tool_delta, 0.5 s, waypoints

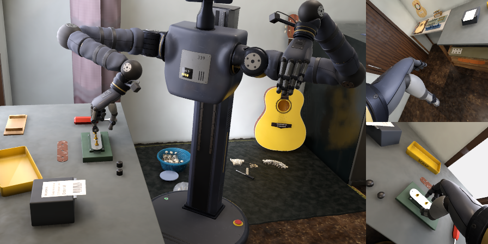R -237 645 1393, 0 100 0, -91 0 -41, 19, tips 15 23 124, 15 71 126, 6 44 73, -10 40 66, -22 39 60. L 325 394 1216, 0 100 0, 45 0 89, 96, tips 15 12 123, 21 -106 124, 4 -106 125, -13 -107 122, -28 -104 102. Camera 740, 2 40 92, 100 -6 0

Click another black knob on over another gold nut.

R609481523500501448501t500500500i500500500m500500501r500500500l500500499 L500500500
